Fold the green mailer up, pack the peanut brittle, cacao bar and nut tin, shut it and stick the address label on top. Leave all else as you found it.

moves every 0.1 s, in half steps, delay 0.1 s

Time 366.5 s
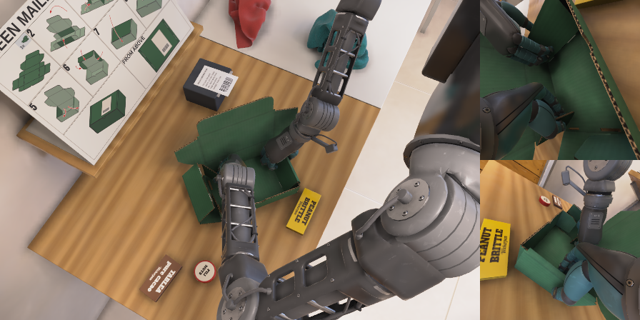C564 R520772378505599509407508464024t514527623i520566624m504567624r487564621e573672452 L475772368436576509447465423000t513461623i522446625m506448625r490457556e500682269

Lt504469485i495518492
hold
R518528510 Lt505470485i496519491
R512520508 Li499521489
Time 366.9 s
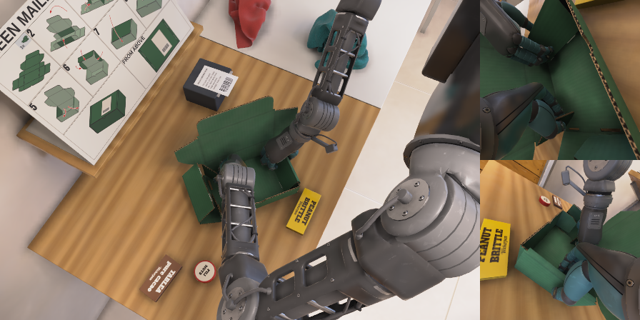C564 R520772378505599509407508464024t514528623i520566624m504567624r487564621e573672452 L475772368436576509447465423000t513461623i519446625m506448625r490457556e500682269

R507514504
R503508503 Li496519490
R501506503 Li495517492m500503499
R501506503
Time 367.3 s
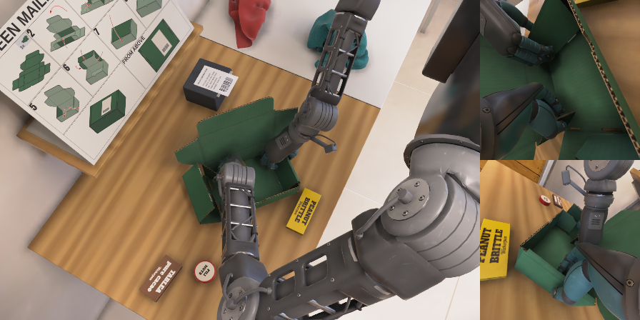C564 R520772378506599510407509464024t515527624i520566624m504567624r487563621e572671452 L474772368436576510447465423000t515462623i524447625m506449624r490457556e500682269

hold
Li492514493m500501499
Rt504532488i500484495
Lt502468484i493516492
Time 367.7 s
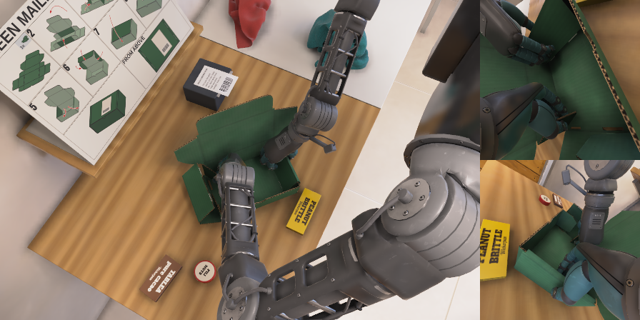C564 R520772378507599510407510464024t515527624i520565624m504566624r487563621e572671452 L474772369436576510447465423000t516463623i527448625m506450624r490457556e500682269

Lt505470485i497520490m499504498
hold
Li499521489
hold
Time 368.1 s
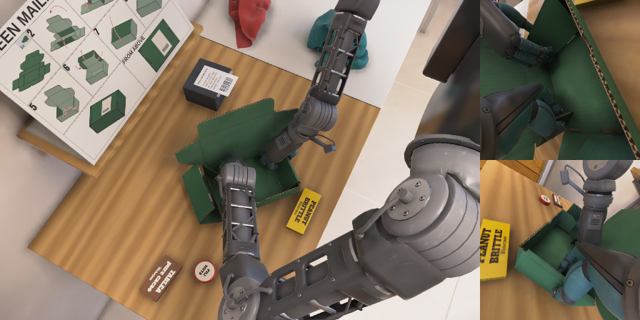C564 R520772378507599510407510464024t515527624i520565625m504566624r487563621e572671452 L475772368436576509447465423000t513461623i521446625m506449624r490457556e500682269

Li496519490m500503499
Li495517491m500502499
hold
hold
hold
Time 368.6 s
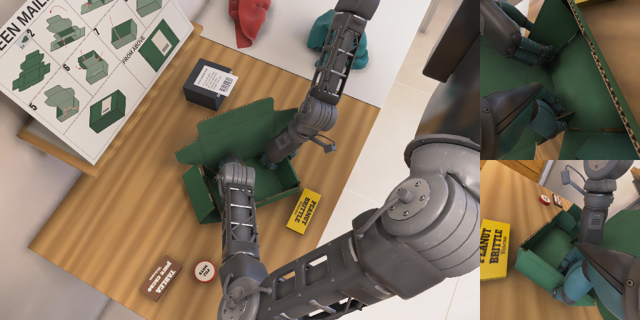C564 R520772378507599510407510464024t515527624i520565625m504566624r487563621e572671452 L474772368436576510447465423000t515462623i525447625m505450624r490457556e500682269

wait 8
R500502500t503527490i500486496m501494498
R496498499502502501500t501512497i500494498m500497499r500499500
R497486497499502510500t500499500i500501500m500501500r500501500
R499472496495500520500t500498500i500503500m500503500r500503500
R504460495495500528500t500497499i500505500m500506500r500505500e537506523
R510452495496500530500t500492499i500510500m500508500r500511500e540506524
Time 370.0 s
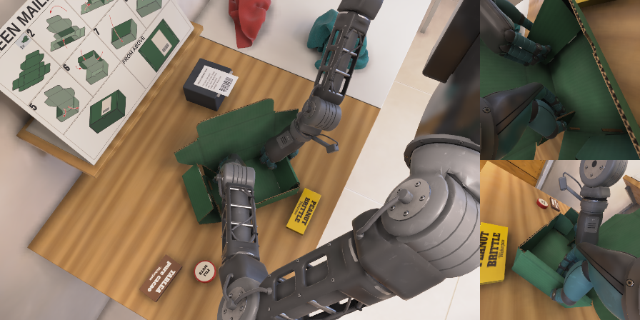C564 R519769377500600509407503465029t515523624i521567625m504567624r487564621e575672453 L474772368436576510447465423000t515462623i525447625m505449624r490457556e500682269

R517438489502498524500t500493500i500511501m500507501r500511500e529498520
R524428481511500517500i500507501e508494509 Lt503469485i494519491
R529440453515500511500i500501501e483510482
R537466424516500508500t500501500i500498500e470534452
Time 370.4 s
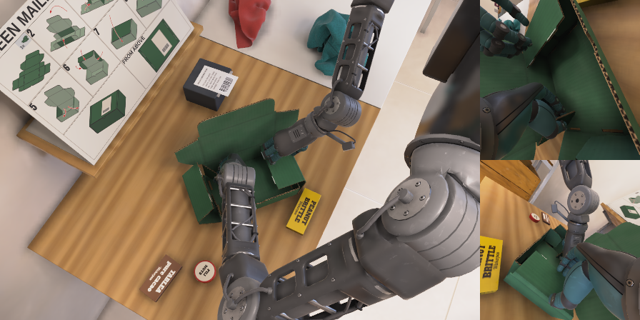C564 R520757376483598509408488464046t515515624i521577625m504575625r487575621e580672457 L474772368436576510447465423000t515462623i525447625m505449624r490457556e500682269

R541492404515500505500t500503500e466552425
R541508398513500505500e472558410
R540520402513500505500e484560404
R534528412511500506500e516566408
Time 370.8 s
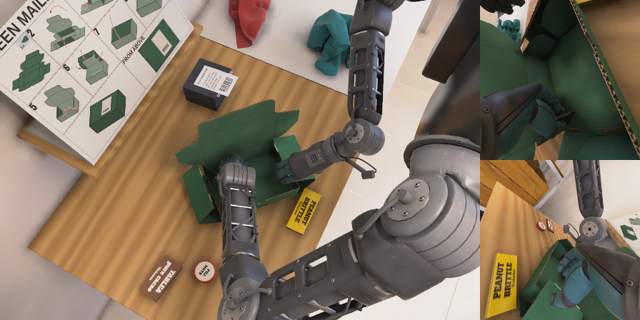C564 R528751357478595521408487463045t515517624i521576626m504576625r487577621e574681443 L475772368436576509447465423000t515462623i523447625m505449624r490457556e500682269

R521544444507500504500e547562436
R512562479504500501500e546544463
R501570503
R497564508
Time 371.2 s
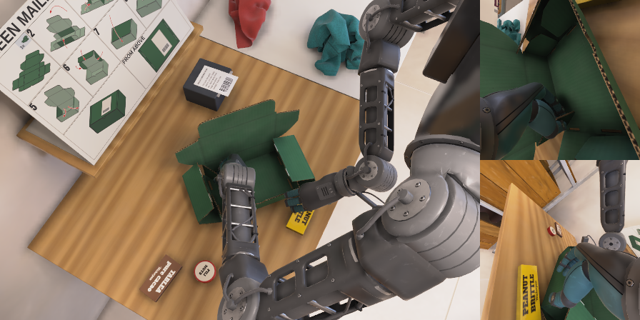C564 R532760345476593528408487462044t515517624i521576626m504576625r487577621e579693428 L475772368436576510447465423000t515462623i523447625m505449624r490457556e500682269

R499540510
R499514510
R499502510
R499500510
